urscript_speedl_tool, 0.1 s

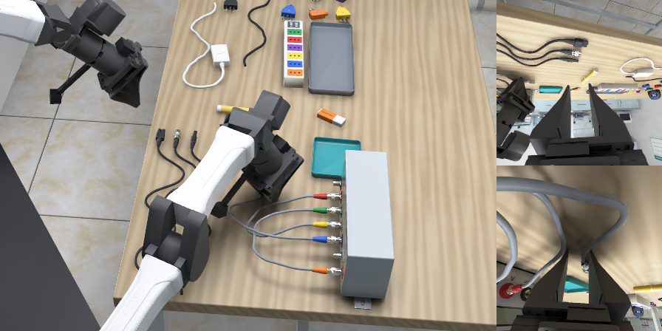R 68 1196 1097, 35 88 33, -68 0 73, 29. L -205 1085 1254, 64 74 21, -31 0 95, 26. Camera 1210, 2 71 70, 100 -2 0

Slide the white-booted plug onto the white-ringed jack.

speedl(in_tool([-0.019, 0.015, 0.010, 0.00, -0.06, -0.05]), a=5) # right
rq_move(156) # right
speedl(in_tool([0.000, 0.000, 0.000, 0.00, 0.00, 0.00]), a=5) # left
rq_move(166) # left
